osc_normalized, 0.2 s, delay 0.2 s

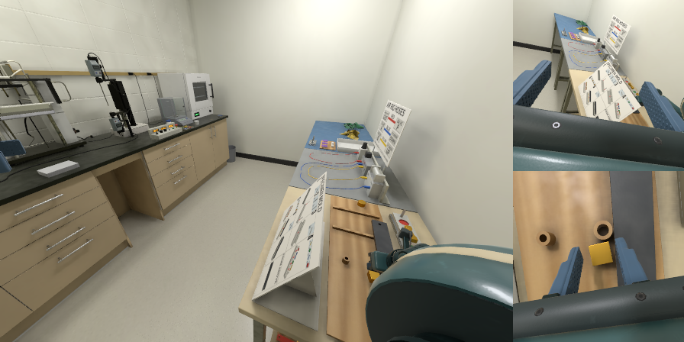R 216 -535 67, 34 -35 -87, -70 -71 1, 42. L 412 139 518, 34 -94 -7, -93 -35 13, 110. Base. Camera 110 -42 598, 78 -40 -49, -46 -89 0

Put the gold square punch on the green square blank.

[0.000, 0.002, -0.062, -0.002, 0.000, 0.004, 0.24, 0.000, 0.000, 0.000, 0.000, 0.000, 0.000, -1.00, 0.000, 0.000, 0.000]
